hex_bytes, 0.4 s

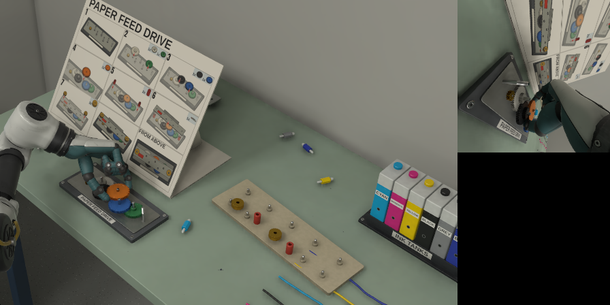R -184 1007 1106, 49 71 -51, 74 -3 68, 26, tips 15 18 124, 15 73 126, 7 45 63, -10 42 56, -22 42 51. Base. Camera 1042, 3 63 78, 100 -5 0

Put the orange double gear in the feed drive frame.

800800800800800800A5C7F77928077FA86E808800800800800800800800800800800800800
